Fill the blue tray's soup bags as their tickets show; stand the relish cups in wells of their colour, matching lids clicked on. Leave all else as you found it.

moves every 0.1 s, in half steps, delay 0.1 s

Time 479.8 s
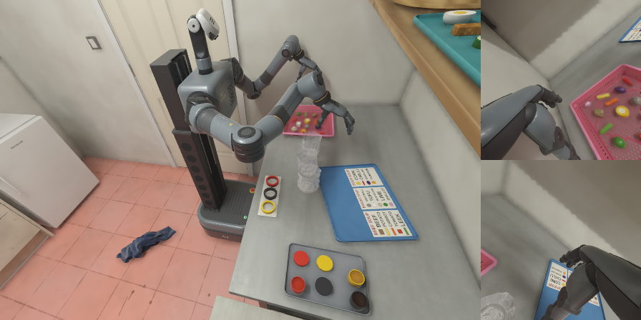C544 R580645435499600500596501474096t517487622i529606624m506607625r482607621e494606375 L581647553500600500404499526096t517513622i529394623m506393625r482393621e502664578

hold
Re504520503
Re505556507
Re509578516
Re506588521
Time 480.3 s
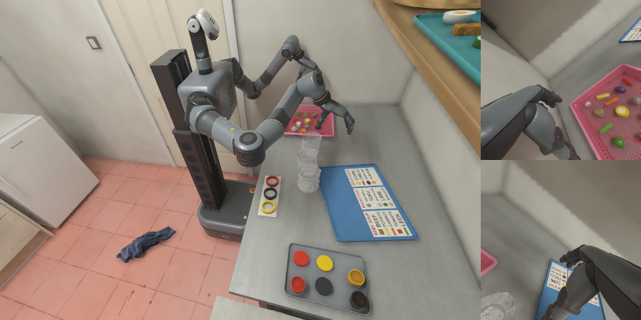C544 R580644436499600500596501474096t517487622i529606623m506607625r482607621e495611376 L581647554500600500404500526096t517513622i529394623m506393625r482393621e502665578

Re509584530
Re508584538
Re508582546
Re507578552
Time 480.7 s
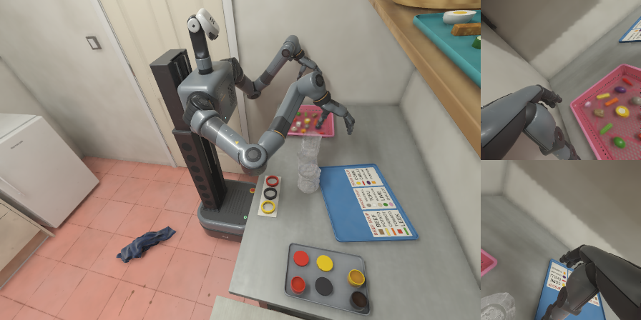C544 R580644436499600500597501474096t517487622i529606623m506607625r482607621e496630382 L581647553500600500404499526096t517513622i529394623m506393625r482393621e502664578

R498502498e505568554
Re502540535
hold
hold
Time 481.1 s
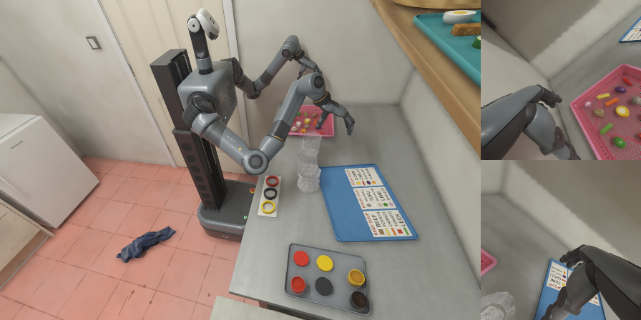C544 R580645435499600500597501474096t517487622i529606623m506607625r482607621e497643392 L581647554500600500404499526096t517513622i529394623m506393625r482393621e502664578

R490492476500498500500
R479482448500494500500
R466474417500488500500
R457468395500486500500
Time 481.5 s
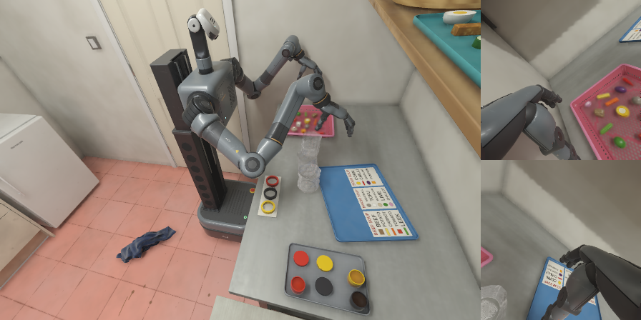C544 R577642428499600500597500477096t517487622i529606623m506607625r482607621e494644389 L581647554499600500404499526096t517513622i529394623m506393625r482393621e502664578

R453464386500486500500
R453462384500484500500
R453464384500484500500
R453464384500484502500
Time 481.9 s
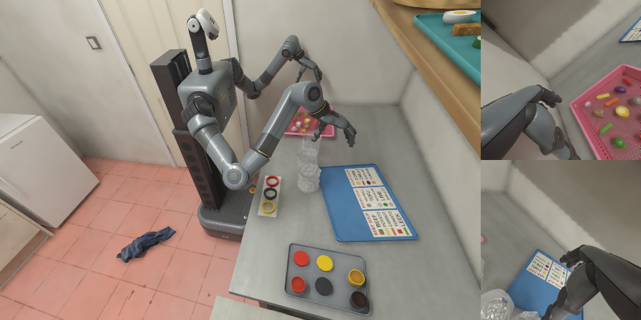C544 R567634403500600500599500489096t517487622i529606623m506607625r482607621e481643378 L581647553500600500404500527096t517513622i529394623m506393625r482393621e502664578

R451464384500484502500
R451464384500486500500
R453464384500486500500e453474469
R453464384500484500500e449458465
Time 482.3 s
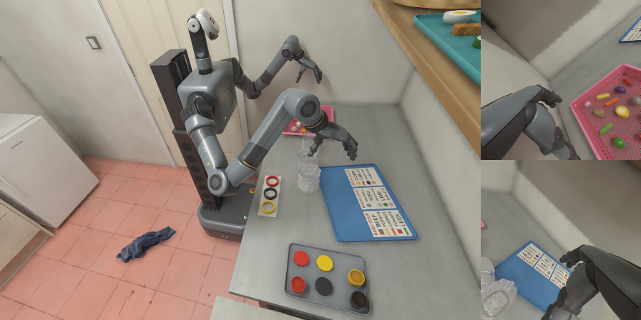C544 R557627378500600500600500500096t517487622i529606623m506607625r482607621e470641370 L581647553500600500404500526096t517513622i529394623m506393625r482393621e502664578

R453464386498484500500e458458470
R453464386498484500500e470458476
R453464384500486502500e468446476
R453464384500486500500e475444479
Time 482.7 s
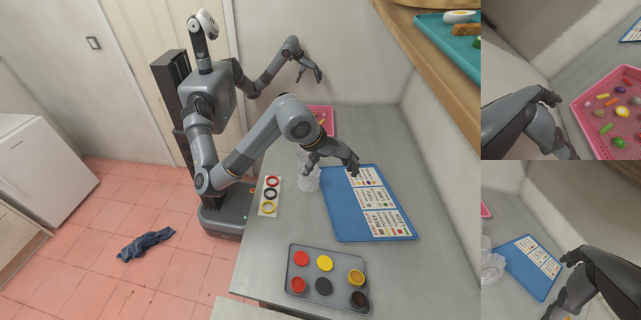C544 R548620356500600500599500511096t517487622i529606623m506607625r482607621e461632364 L581647553500600500404500526096t517513622i529394623m506393625r482393621e502664578

R455464388500484500500e490446486
R459468397500486500500e490434486
R467474419498490500500e490442490
R477482445498494500500
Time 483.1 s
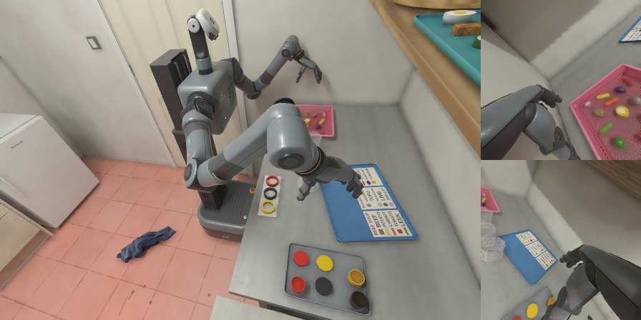C544 R538611330500600501597500523096t517487622i529606623m506607625r482607621e457619360 L581647553500600500404500526096t517513622i529394623m506393625r482393621e502665578

R488492474498496500500
hold
hold
hold
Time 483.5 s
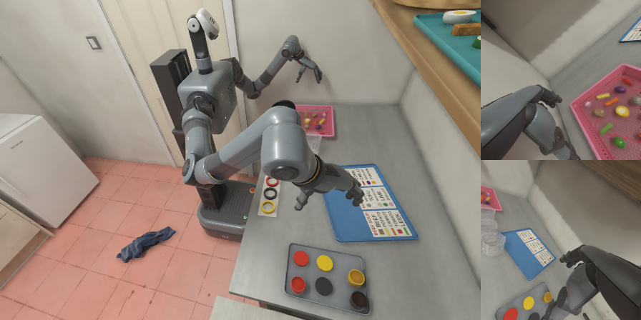C544 R535610325500600500597500526096t517487622i529606623m506607625r482607621e457614360 L581647553500600500404499526096t517513622i529394623m506393625r482393621e501664578

hold
R497504526500508500500 L501498474500502500500e501488518
R496508556500516500500 L499498445500506500500e502472537
R493512588500524502500 L499500414500510500500e513470529
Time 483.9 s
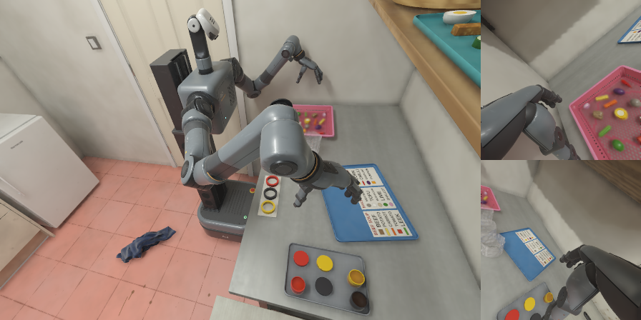C544 R535611328500600500598500522096t517487622i529606623m506607625r482607621e456616360 L581647550499600501404499528096t517513622i529394623m506393625r482393621e502663580

R489514610502530500500 L499500392500512500500
R503496484500494500500 L502502502498500500500
hold
hold
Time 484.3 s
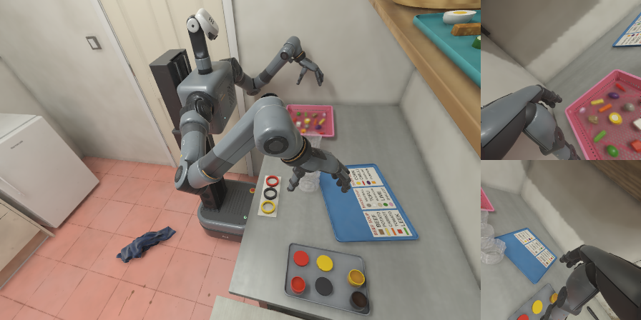C544 R534611334500600499599500516096t517487622i529606623m506607625r482607621e450621360 L581647545500600500404500529096t517513622i529394623m506393625r482393621e502661583

R500500500500500500500 L500502500
R497494504 L497500504500500500500
hold
Le507512481
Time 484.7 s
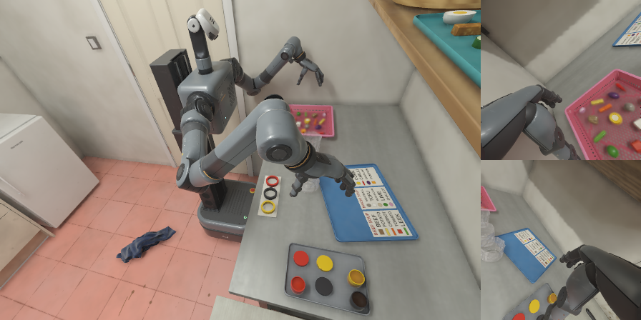C544 R535611334500600499599500517096t517487622i529606623m506607625r482607621e451619359 L581647545499600501404499530096t517513622i529394623m506393625r482393621e502661583

Le513526458
L500500500e515528448
Le514522454
hold
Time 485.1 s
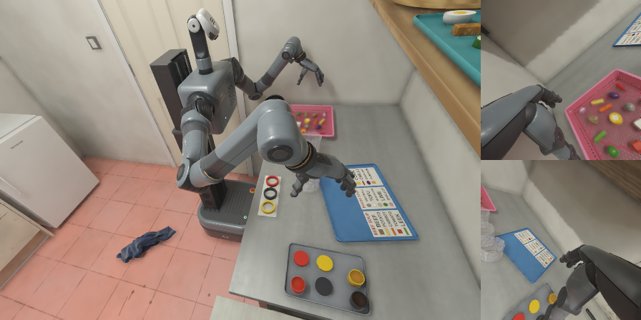C544 R535611333500600499599500517096t517487622i529606623m506607625r482607621e451619359 L581647545499600500404499529096t517513622i529394623m506393625r482393621e504665576

hold
L500500500
hold
hold
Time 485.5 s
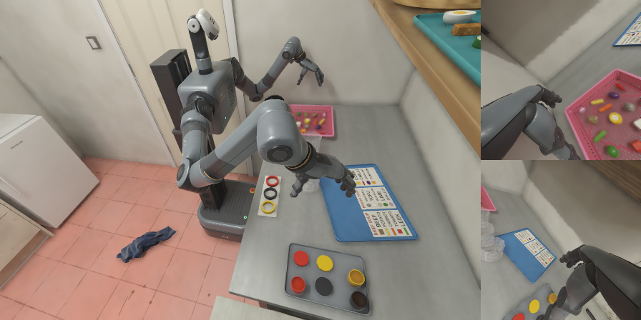C544 R535611333500600499599500517096t517487622i529606623m506607625r482607621e451619359 L581647545499600501404499529096t517513622i529394623m506393625r482393621e505666573

L500498500
R498492500e504496501 L500490500e501492496
R500476500e504482501 L500478500e501478496
R500460500e502464500 L498462500e500464500
R498450500e502454500 L498450500e506456501
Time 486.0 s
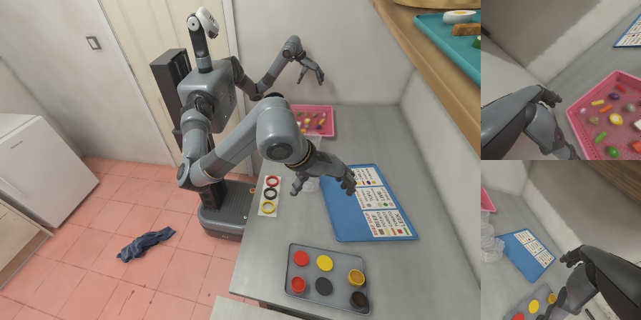C544 R535609333500600499599500517096t517487622i529606623m506607625r482607621e452617360 L581645545499600501404499529096t517513622i529394623m506393625r482393621e506664572

R498448500e502452500 L500448500e508454499
R500456500e500458500 L500456500e502458500
R502460500e500460500 L500460500e500458500
R500460500e500460500 L500458500e500458500
